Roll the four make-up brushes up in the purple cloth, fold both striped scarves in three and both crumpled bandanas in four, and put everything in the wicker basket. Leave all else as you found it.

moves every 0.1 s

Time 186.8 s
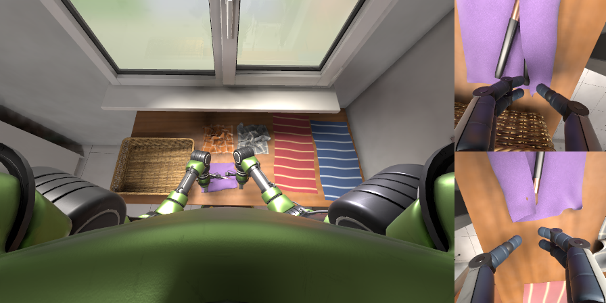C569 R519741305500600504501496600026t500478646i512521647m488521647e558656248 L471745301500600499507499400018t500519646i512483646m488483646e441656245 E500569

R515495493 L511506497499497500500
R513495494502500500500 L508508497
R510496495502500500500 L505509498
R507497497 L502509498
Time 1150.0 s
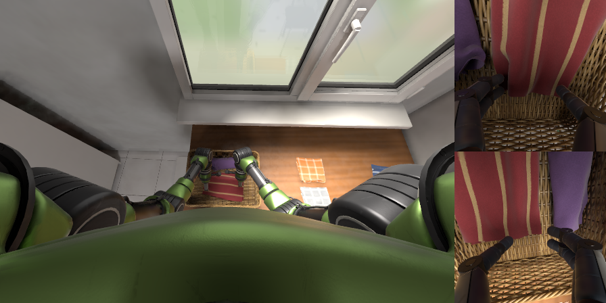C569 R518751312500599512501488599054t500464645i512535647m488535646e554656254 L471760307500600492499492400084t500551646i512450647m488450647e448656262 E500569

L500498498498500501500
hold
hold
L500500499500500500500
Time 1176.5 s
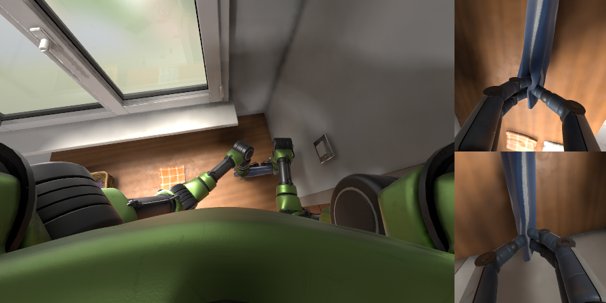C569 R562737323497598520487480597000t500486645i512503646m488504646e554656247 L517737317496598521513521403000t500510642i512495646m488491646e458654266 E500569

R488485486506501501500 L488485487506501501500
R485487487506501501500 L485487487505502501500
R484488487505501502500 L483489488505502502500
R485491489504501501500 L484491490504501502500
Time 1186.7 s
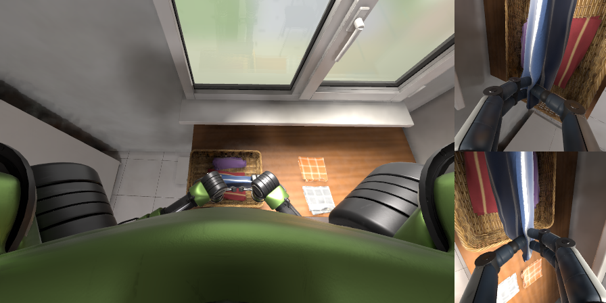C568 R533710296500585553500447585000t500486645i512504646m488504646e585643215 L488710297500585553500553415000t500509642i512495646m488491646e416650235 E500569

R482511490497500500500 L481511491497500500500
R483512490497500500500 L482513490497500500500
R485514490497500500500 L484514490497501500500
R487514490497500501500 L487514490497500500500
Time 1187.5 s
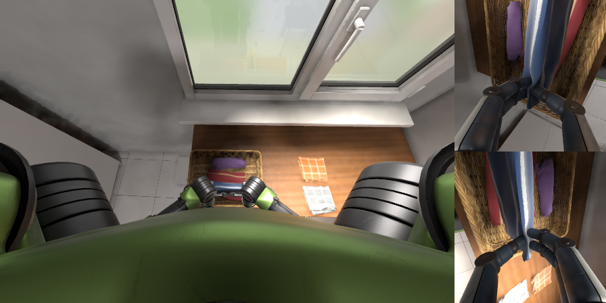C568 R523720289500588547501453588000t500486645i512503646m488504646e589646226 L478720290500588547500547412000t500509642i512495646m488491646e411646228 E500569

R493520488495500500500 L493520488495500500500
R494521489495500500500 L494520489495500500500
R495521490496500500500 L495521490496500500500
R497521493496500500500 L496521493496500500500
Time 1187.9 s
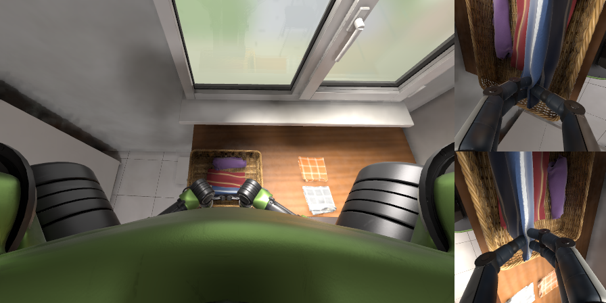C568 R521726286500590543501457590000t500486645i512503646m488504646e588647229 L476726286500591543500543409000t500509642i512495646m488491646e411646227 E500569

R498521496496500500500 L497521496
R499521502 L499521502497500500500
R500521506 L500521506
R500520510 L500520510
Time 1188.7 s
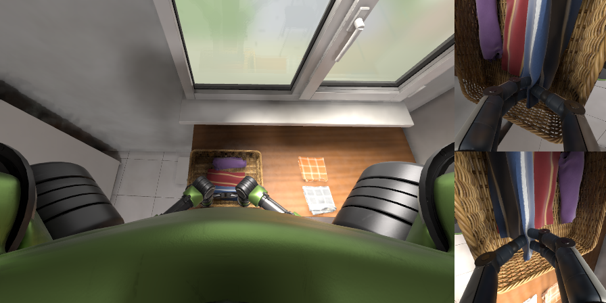C568 R521741290500592539501461592000t500486645i512503646m488504646e580650231 L475741290500592539500539408000t500509642i512495646m488491646e420649228 E500569

R500517516 L500516516501500500500
R500517516501500500500 L500517516
R500517515 L500517515
R500517515 L500517515501500500500
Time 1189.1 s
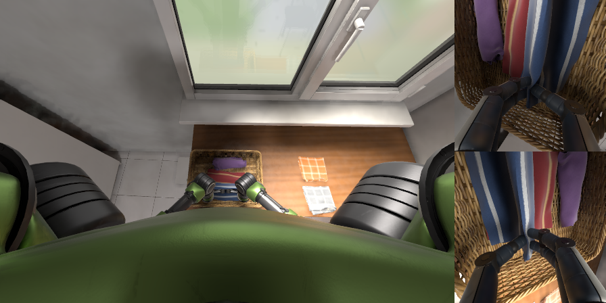C568 R520746296500592539501461592000t500486645i512503646m488504646e574652233 L475746296500592539500539408000t500509642i512495646m488491646e425652230 E500569

R501517515501500500500 L500516515
R500516515 L500516515
R500515514 L500515514501500500500
R500512511 L500512511
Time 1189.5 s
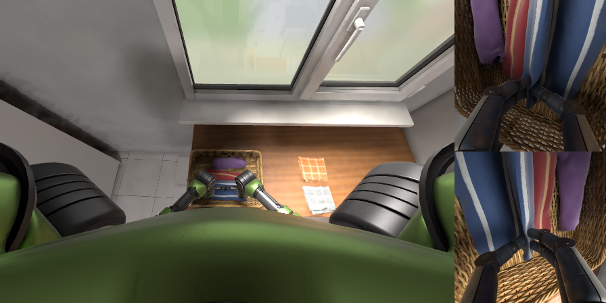C568 R521752300500592540501460592000t500486645i512503646m488504646e569654236 L476751301500592540500540408000t500509642i512495646m488491646e430653234 E500569

R500509508501500500500 L499509508
hold
R501502501 L500502501
hold
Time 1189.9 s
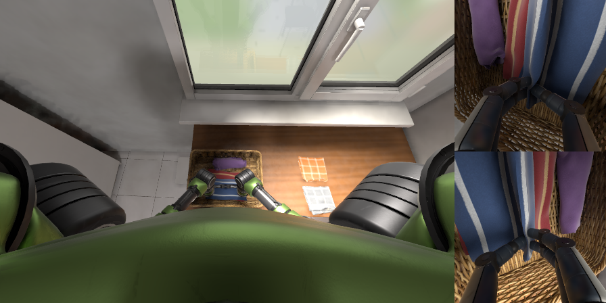C569 R521755303500591541501459591000t500486645i512503646m488504646e567654238 L475754303500591540500540409000t500509642i512495646m488491646e432654235 E500569

hold
hold
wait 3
R500500504 L500500504
R500502508 L500502508501500500500
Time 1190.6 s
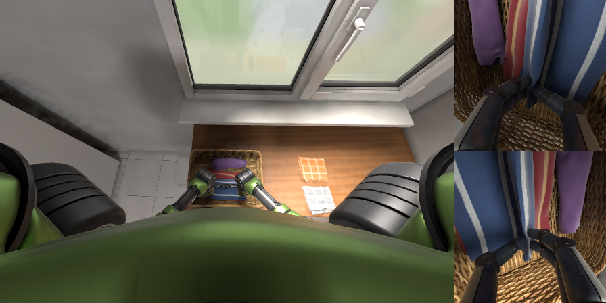C568 R521755304500591541501459591000t500486645i512503646m488504646e567654238 L475755304500591541500541409000t500509642i512495646m488491646e432654236 E500569

R500505512501500500500 L500505512
R500509512 L500509512
R500513510499500500500 L500513509499500500500
R500515505496500500500 L500515505497500501500
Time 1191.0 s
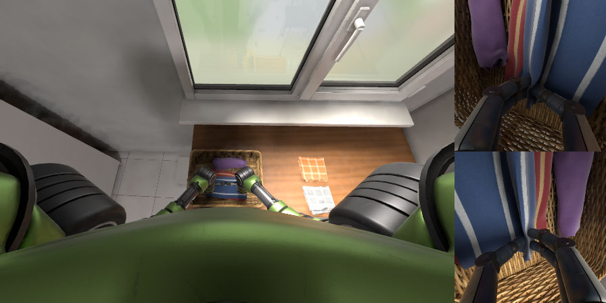C568 R521758307500591541501459591000t500486645i512503646m488504646e564655240 L476758308500591541500541409000t500509642i512495646m488491646e435655239 E500569

R500513503494500500500 L500513503494500501500
R500509500493500500500 L499509501493500500500
R500505500492500500500 L500505500492500500500
R500503499492500500500 L500503499492500500500
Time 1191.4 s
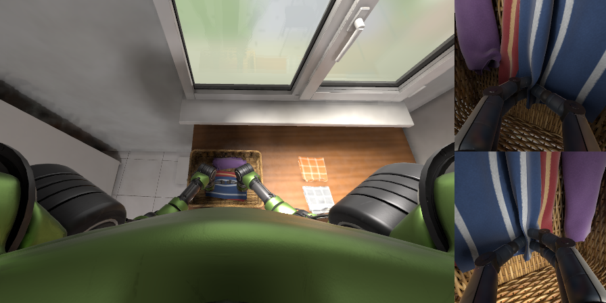C569 R521761308500594533501467594000t500486645i512504646m488504646e560656245 L475761308500594533500533406000t500509642i512495646m488491646e439656243 E500569

R500502500494500500500 L500502499494500500500
R500501499495500500500 L499501499495500500500
R500501499
L500500499
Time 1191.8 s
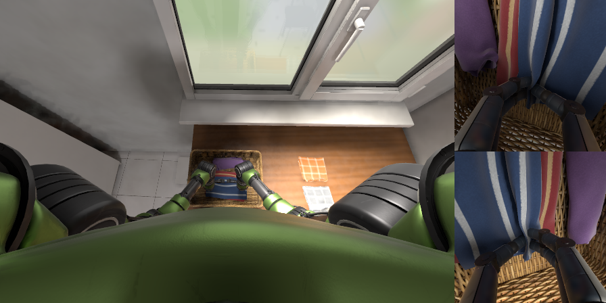C569 R520762308500596528501472596000t500486645i512504646m488504646e558656247 L475762308500596528500528404000t500509642i512495646m488491646e441656246 E500569

hold
hold
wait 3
R500500499497500500500 L500500500496500500500
R500500500492500500500 L500500500492500500500
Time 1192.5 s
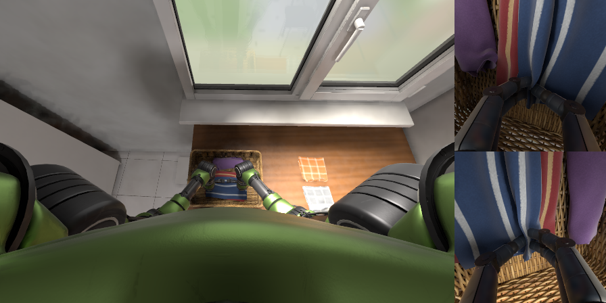C569 R521762308500596527501473596000t500486645i512504646m488504646e558656248 L475762308500596527500527404000t500509642i512495646m488491646e441656246 E500569

R500501501486500500500 L500500502486500500500
R501501502483500500500 L500501503483500501500
R500501502483500499500 L500501503483500500500
R500500501486500500500 L500500501486500500500
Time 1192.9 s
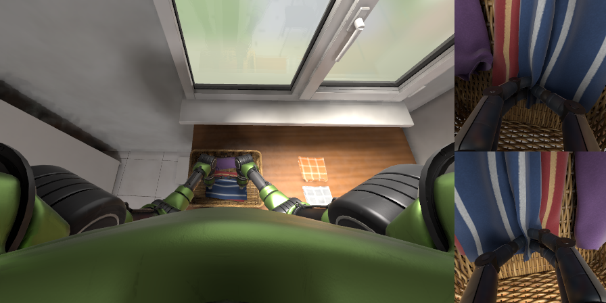C569 R521762308500600510501490600000t500486645i512503646m488504646e553656256 L476762308500600510500510400000t500509642i512495646m488491646e446656255 E500569

R500500500491500500500 L499500500491500500500
hold
hold
L500500498
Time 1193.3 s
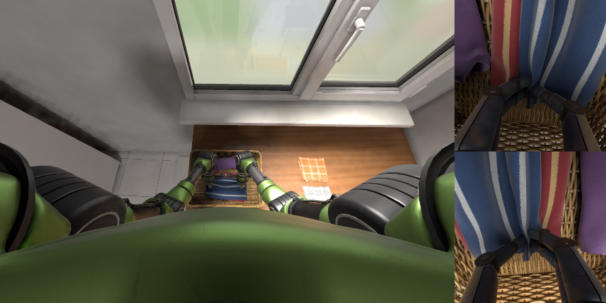C569 R521762307500600502501498600000t500486645i512503646m488504646e551656260 L475762308500600502500502400000t500509642i512495646m488491646e448656259 E500569

hold
hold
Ri500486493
R500500501t500514493i500493495m500492495 L500500500t500493497i500507496m500508496
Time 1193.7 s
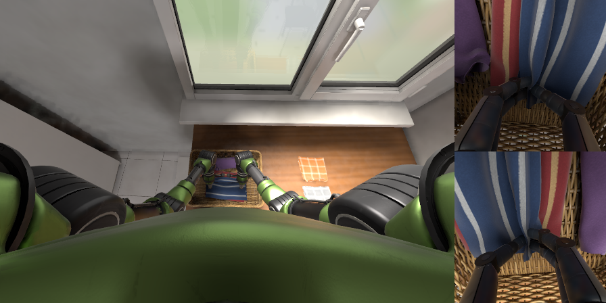C569 R521762307500600502501498600000t500486645i512503646m488504646e551656261 L475762308500600502500502400000t500509642i512495646m488491646e448656260 E500569

R500500502t500498499i500511500m500510500 L500500501t500508502i500490500m500492500
R500500503t500483501i500524501m500524501 L500500502t500522504i500476501m500478501
R500500503t500479501i500527501m500526501 L500500503t500525503i500473501m500476500
R500499503t500483501m500520501 L500500504
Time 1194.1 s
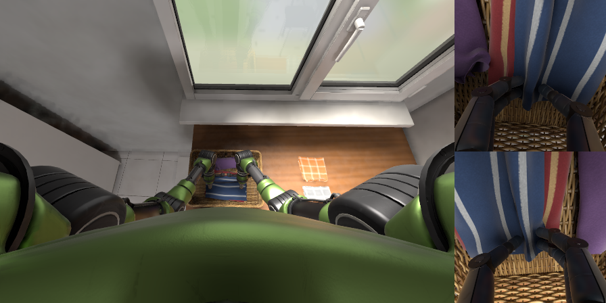C569 R521762309500600502501498600031t500474645i512522646m488522647e551656262 L475762309500600502500502400034t500527645i512476647m488475647e448656261 E500569

R500499503i500510500 L500500504t500508500i500490500m500492500
R500499503t500498500 L500500504t500502500
R500500503 L500500503i500499500
R500500503 L500500503
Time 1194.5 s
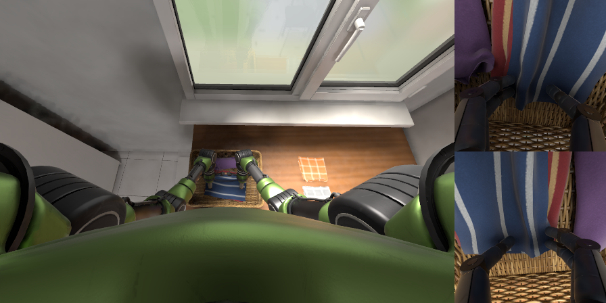C569 R521762310500600502501498600048t500467645i512532646m488532647e550656263 L475762310500600502500502400050t500534645i512467646m488467647e448656262 E500569

R500501504 L500501503
R500501504 L500501503
R500502503 L500501503
R500502503 L500501503
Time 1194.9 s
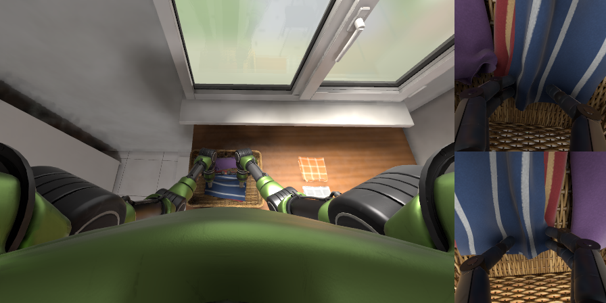C569 R521763311500600502501498600048t500467645i512532646m488532647e550655264 L475762311500600502500502400050t500534645i512467646m488467647e449656263 E500569

R500501503 L500502503
R500501504 L500502503
R500501504 L500501503
L500500502
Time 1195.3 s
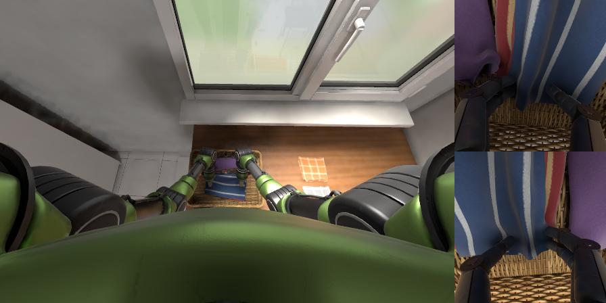C569 R521763312500600502501498600048t500467645i512532646m488532647e549655266 L475763313500600502500502400050t500534645i512468646m488467647e450655265 E500569

R500501501 L500500501
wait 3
Li500499500
L500501499m500499500
Rt500500501
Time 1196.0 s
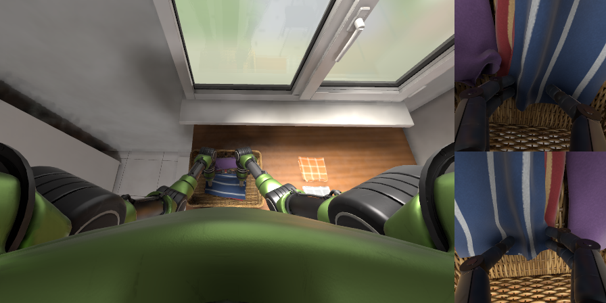C569 R521763313500600502501498600048t500467645i512532646m488532647e549655267 L475763313500600502500502400050t500534645i512467646m488467647e450655266 E500569

R500501499
L500501500
Rt500501500 Li500499501
L500501500
hold
Lt500499500
hold
Lm500498500
hold
Lm500498501
R501501500t500494500i500506500m500506500 Lt500506500i500492500m500492501
Rt500491500i500507500m500507500 L499501499t500513500i500484499m500484500
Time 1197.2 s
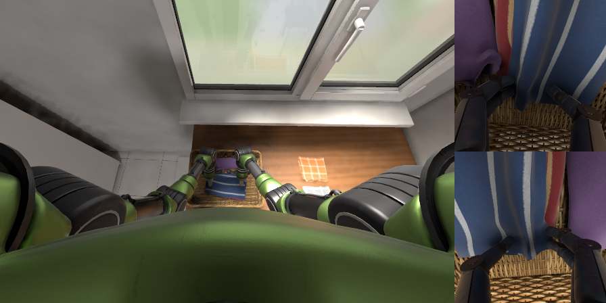C569 R521763313500600501501499600050t500466646i512533646m488533647e549655267 L475763313500600502500502400051t500535645i512466647m488466647e450655266 E500569

Rt500490500 Lt500515500i500483499m500483500
R500501500 L499501498t500512499i500486499m500485499
Rt500494500 Lt500508499i500497500m500491499
R501501500 L499501497t500499500i500503500m500499500
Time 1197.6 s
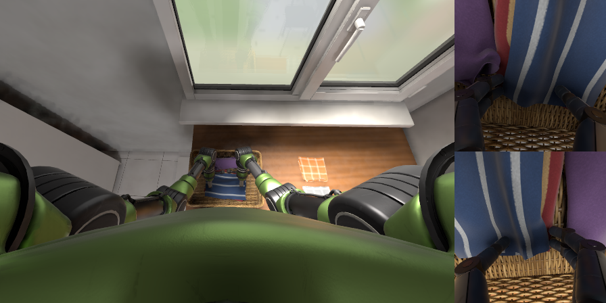C569 R521764313500600501501499600064t500458645i512538646m488538647e549655267 L475764313500600502500502400084t500550645i512450646m488448646e450655266 E500569

Lt500487500i500511500m500511500
R501501499501499499500t500499500 L499501498t500478499i500516500m500518500
L499501499501501500500t500475497i500518499m500520499
R500502499t500501500 Li500514499m500516499
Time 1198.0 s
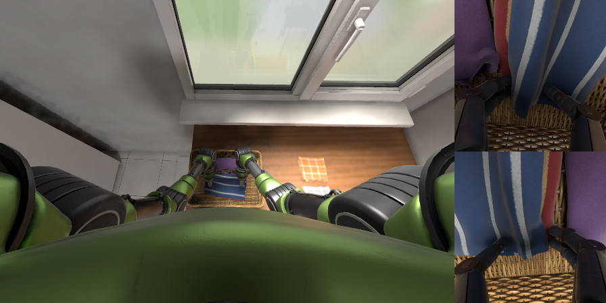C569 R521764314500600502500498600064t500457645i512538646m488538647e548655268 L475764313500600502499502400044t500528643i512468646m488466646e450655266 E500569

L500501499t500490499i500510499m500511499
Rt500501500 Li500506500m500507500
Rt500502500 Lt500499501
Lt500501502m500502501
hold
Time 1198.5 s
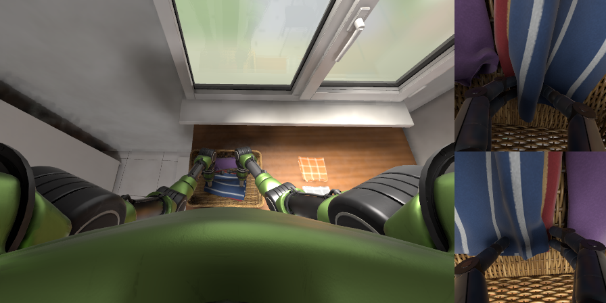C569 R521764314500600501500499600063t500458645i512538646m488538647e548655268 L475764313500600502499502400031t500523644i512475646m488475646e450655265 E500569

Rt500502501
Li500500501
Rt500503501
Lt500503501i500498501m500498500
Lt500511502i500491501m500491501
Rt500503500 L500501500t500519501i500484500m500483500
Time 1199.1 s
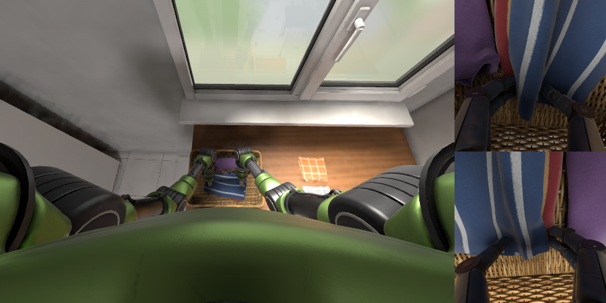C569 R521764314500600501500499600063t500459646i512538646m488538647e548655268 L475764313500600502499502400040t500527645i512470647m488470647e450655266 E500569

Lt500521501i500483500m500483500
Rt500504500 L499502499500499500500t500520500
Lt500516500
Lt500512500
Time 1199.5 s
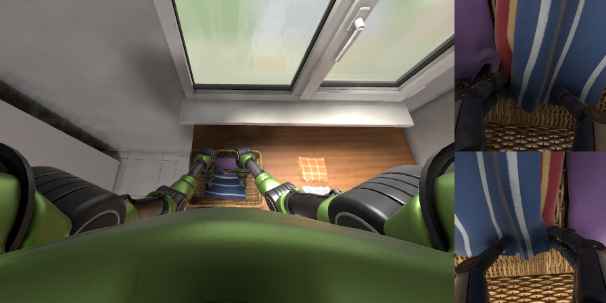C569 R521764313500600501500499600062t500460645i512538646m488538647e548655268 L475764313500600502499502400074t500547645i512456647m488456647e450655266 E500569

Lt500509500
L500501499
Lt500503500
Lt500500499
Rt500503501 L499501500t500498500
Lt500497500
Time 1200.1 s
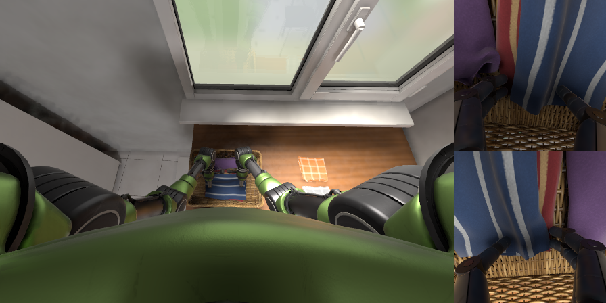C569 R521764313500600501500499600062t500460645i512538646m488538647e548655268 L475764313500600501500501400079t500552645i512456647m488456647e450655266 E500569

Lt500497501
Lt500496501
R500502501 Lt500495501
Lt500494501
Lt500494500
Rt500503500 Lt500494500
hold
Rt500503499 Lt500495501
hold
R500499500 L501499500
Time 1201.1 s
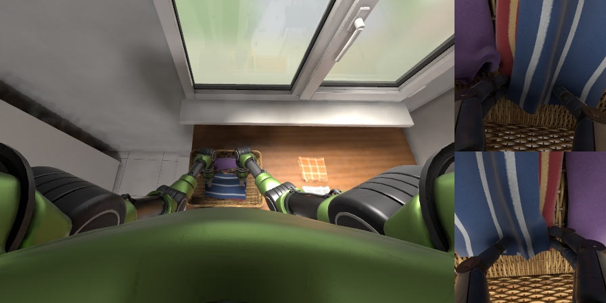C568 R521764314500600501500499600061t500461645i512538646m488539647e548655269 L474764313500600501500501400073t500546646i512456647m488456647e450655267 E500569

R500496500t500501500 L500496500t500496500
R500493499 L500494499t500497500
R500492499501501501500 L500492498
R500494498t500499500 L500493498t500502500
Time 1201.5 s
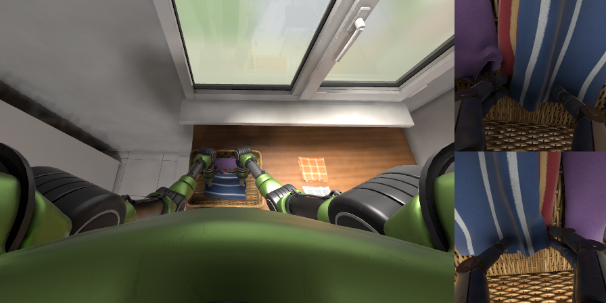C569 R521762313500600502500498600060t500462645i512538646m488539647e549655266 L474762313500600502500502400070t500543646i512456647m488456647e449656264 E500569

Rt500498500 Lt500503500
R500498499
hold
hold
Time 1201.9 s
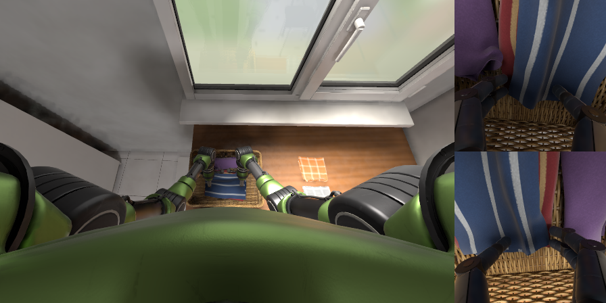C569 R521761314500600502501498600061t500460645i512538646m488539647e550655265 L474761313500600502500502400073t500545646i512456647m488456647e449656264 E500569

hold
Rt500501500i500499500m500499500 Li500501500m500501500
R500498498t500505500i500495500m500495500 L500497497t500491500i500509500m500509500
R500496496 L501495495t500498500i500501500m500502500
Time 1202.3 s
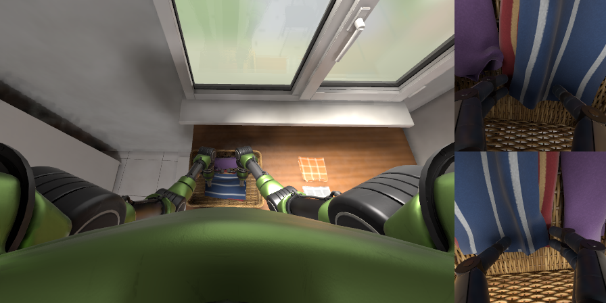C569 R521761313500600502501498600059t500461645i512537646m488537647e550655265 L474761313500600502500502400069t500544646i512458647m488458647e449656263 E500569

R499495493t500501500i500499500m500499500 L501493493t500491499i500507500m500507500
R499495492t500506499i500495499m500495499 L501493492t500495500i500505500m500505500
R499496490t500502500i500498500m500498500 L500495491t500495500
R499497491t500507499i500495500m500494499 L501496492t500499500i500501500m500501500
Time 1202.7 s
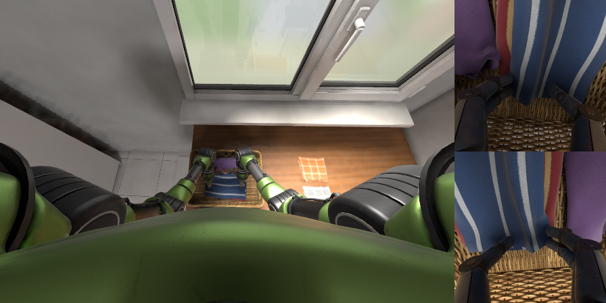C569 R521759311500600502501498600049t500467645i512533646m488533646e551656262 L475759311500600502500502400055t500536646i512464647m488464647e447656260 E500569

R499499491t500499501i500500501m500500501 L501499492t500490498i500507499m500507499
R500501493m500501500 L501501493t500498500i500503500m500503500
R500503496 L500504496t500492499i500507499m500506499
R500505498i500501500 L500505498t500503501i500499500m500499500
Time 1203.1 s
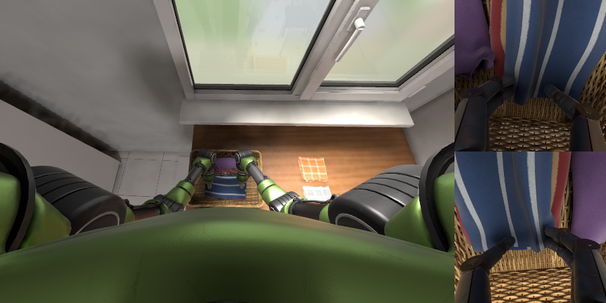C569 R520760309500600502501498600049t500466646i512532647m488532647e552656260 L475759309500600502500502400046t500531645i512468647m488468646e447656258 E500569

R500506500 L500508501
R500507502 L500509502
L500507501
hold
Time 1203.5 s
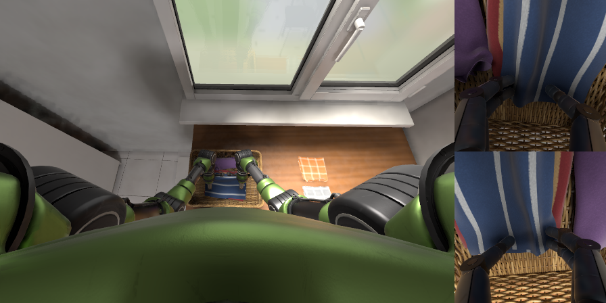C569 R520762309500600502501498600050t500466646i512533647m488533646e551656262 L475762309500600502500502400049t500534646i512467646m488467646e448656260 E500569

hold
hold
hold
hold
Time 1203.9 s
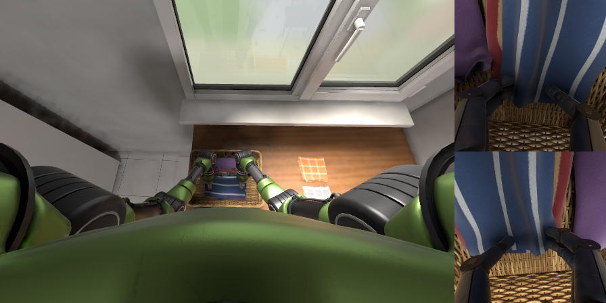C569 R520762310500600502501498600050t500466646i512533647m488533646e551656262 L475762309500600502500502400050t500534646i512467646m488467646e448656261 E500569

R500500499
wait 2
R499502499 L500502500
R499503499 L500503500
R500504500 L500505500
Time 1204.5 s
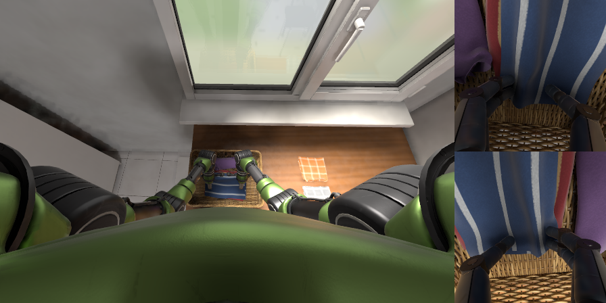C569 R520763309500600502501498600050t500466646i512533647m488533646e550656263 L475763309500600502500502400050t500534646i512467646m488467646e448656261 E500569

R500504500 L500505500
R500503500
Lm500499501
hold
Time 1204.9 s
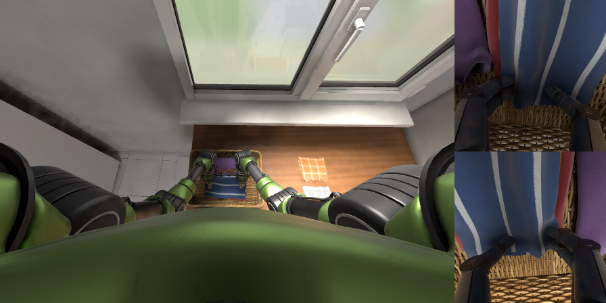C569 R520764310500600502501498600050t500466646i512533647m488533646e550656264 L475764310500600502500502400049t500534646i512467646m488468646e448656262 E500569

hold
R500501500t500491500i500508500m500509500 L500502500t500510500i500490501m500489501
R500501501501500500500t500489499i500509500 Lt500513500i500487501m500485501
R500501501t500489499 L499502501t500514499i500486500m500484500
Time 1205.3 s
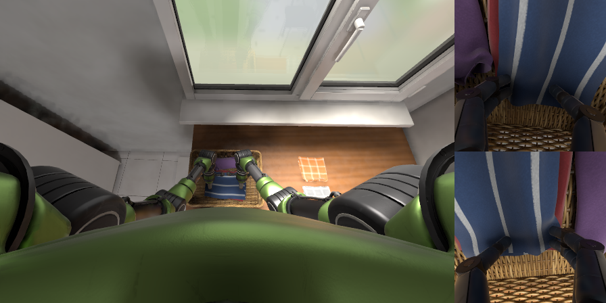C569 R520764310500600502501498600064t500459645i512539647m488540646e550656264 L475764310500600503500503400065t500542646i512459647m488461647e449656262 E500569

R501501501t500492500 L499502501t500510499i500490499m500486500
R501501501t500495500 L499502501500500500500t500508499i500496499m500490500
R501501501 L499501501t500501500i500501500m500497500
L499500501t500489500i500508500m500510500
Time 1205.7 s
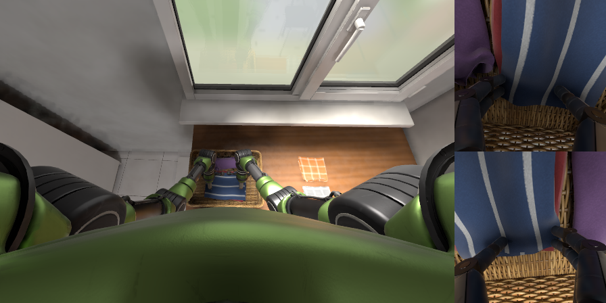C569 R520764311499600502501498600070t500454645i512541647m488541646e550655265 L475764311500600502500502400079t500548645i512454646m488451647e449656263 E500569

R501501500501500499500t500499500i500499500m500499500 L499500501t500480499i500514500m500518499
Rt500506501i500496500m500496500 Lt500474496i500518498m500522498
R500501500t500510500i500493499m500493500 Lt500481497i500515498m500516498
Rt500512499i500492499m500492499 Lt500489499i500511499m500511499
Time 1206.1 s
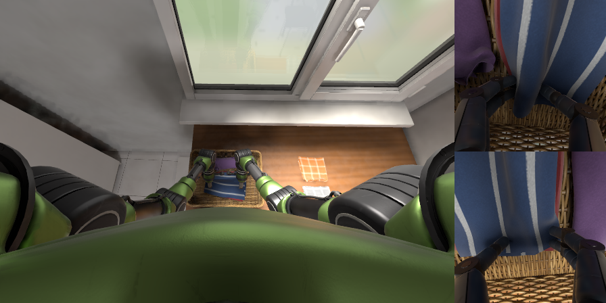C569 R520764311500600502501498600061t500459645i512537646m488537646e549655265 L475764311500600502500502400034t500523642i512471645m488472645e449656264 E500569

Rt500509500 L500500500t500497501
Rt500506500i500496500m500496500 Lt500500502m500503501
Ri500497500m500497500 Li500502501
Lt500501501i500501501
Lt500501501
Rm500499501
R500500499500500500500
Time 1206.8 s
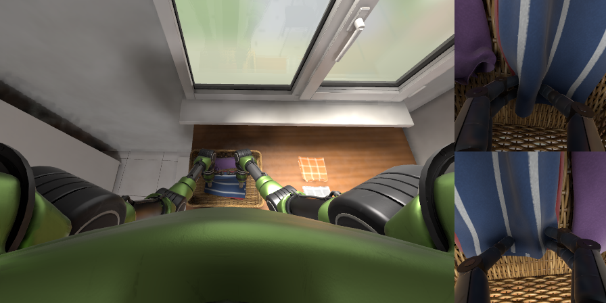C569 R520764311500600502501498600050t500465645i512531646m488531646e549655265 L475764311500600502500502400030t500522644i512475646m488476646e449656264 E500569

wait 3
R500500499
Rm500499500
hold
Ri500499501
hold
hold
Rt500502501i500499500m500499500
hold
hold
R500501500t500498500i500503500m500503500 L500501499t500506501i500495501m500495501
